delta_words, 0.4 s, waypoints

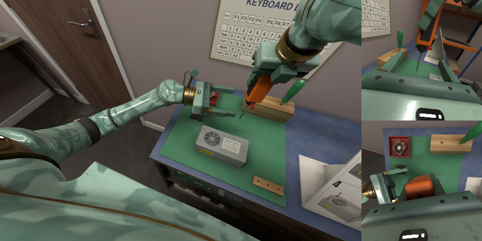R 224 261 308, 4 94 35, 99 1 -14, 42. L 164 335 304, 99 2 -16, -16 0 -99, 90. Base. Camera 1346, 0 83 56, 100 0 0

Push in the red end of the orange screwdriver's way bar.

R up 1 near 1 tipaway 0 close 10 L right 6 up 4 away 6 ccw 1 tipright 1 B500500500
